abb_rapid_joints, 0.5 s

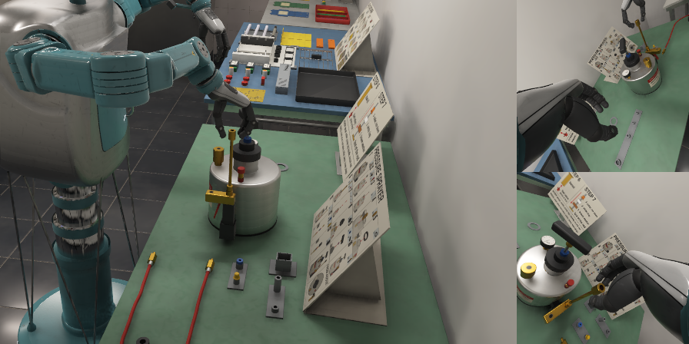R joints 110 41 -101 124 62 -68 72, 462 -96 326, 0 0 -100, 94 34 0, 30, tips 15 24 124, 24 69 125, 7 69 125. L joints 123 102 -94 138 98 -72 8, 335 337 384, 0 0 -100, -87 50 0, 39, tips 15 -20 124, 23 -74 126, 6 -74 125. Torso joints 323. Base. Camera 604 -1276 868, -5 88 -48, 99 10 6
T_ROB_R: MoveAbsJ [109.9,40.8,-101.1,124.4,61.7,-67.5,71.9], vmax, fine, tool0;
T_ROB_R: g_MoveTo 29.7;
T_ROB_R: Set_thumb [15.1,24.4,124.4];
T_ROB_R: Set_index [23.8,68.9,125.3];
T_ROB_R: Set_middle [6.5,69.2,125.0];
T_ROB_L: MoveAbsJ [123.3,102.2,-94.2,137.9,98.0,-72.1,8.0], vmax, fine, tool0;
T_ROB_L: g_MoveTo 39.2;
T_ROB_L: Set_thumb [15.4,-20.0,124.4];
T_ROB_L: Set_index [23.3,-74.0,125.5];
T_ROB_L: Set_middle [6.4,-74.3,125.3];
Set_torso [322.8];
Set_base [0.0,0.0,0.0];

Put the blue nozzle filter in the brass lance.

T_ROB_R: MoveAbsJ [113.9,40.8,-100.3,123.8,66.7,-68.1,70.3], vmax, fine, tool0;
T_ROB_R: g_MoveTo 30.2;
T_ROB_R: Set_thumb [15.3,24.0,124.5];
T_ROB_R: Set_index [23.8,68.8,125.3];
T_ROB_R: Set_middle [6.5,69.3,125.0];
T_ROB_L: MoveAbsJ [123.4,102.1,-94.1,137.9,98.1,-72.2,8.1], vmax, fine, tool0;
T_ROB_L: g_MoveTo 39.6;
T_ROB_L: Set_thumb [15.3,-20.1,124.4];
T_ROB_L: Set_index [23.3,-74.1,125.5];
T_ROB_L: Set_middle [6.4,-74.4,125.3];
Set_torso [321.9];
Set_base [0.0,0.1,0.0];
